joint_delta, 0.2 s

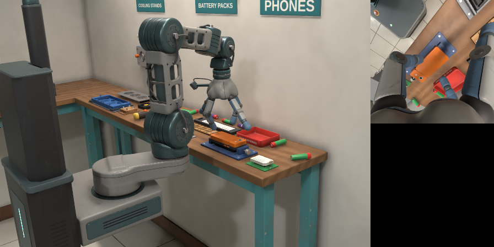R joints 21 -35 -9 120 -1 68 17, 485 13 895, 2 1 -100, 100 -3 2, 63, tips 0 -41 157, 124 0 138, 0 41 157, -124 0 138. Torso joints 449. Camera -434 -1061 1347, 55 78 -30, 81 -59 -5

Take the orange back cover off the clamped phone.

R503501516492507504475501t500500500i500500500m500500500r500500500
